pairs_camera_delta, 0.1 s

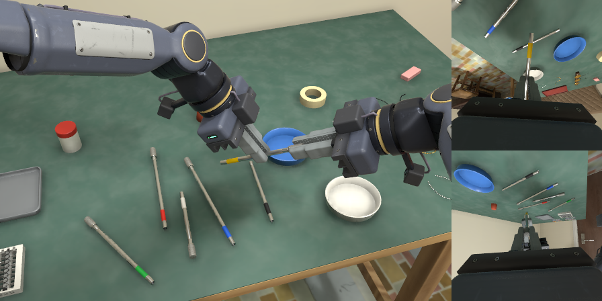R 116 -5 691, -77 16 62, -33 73 -60, 11. L 56 3 731, 56 62 56, 29 -77 57, 7. Camera 655, -2 -71 -70

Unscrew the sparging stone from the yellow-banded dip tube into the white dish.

R: position x=+2 y=-1 z=-1 rotation rx=+24.9 ry=-5.3 rz=-19.5 grip=-11 | L: position x=-1 y=+0 z=+1 rotation rx=+0.0 ry=-0.1 rz=+0.0 grip=-7
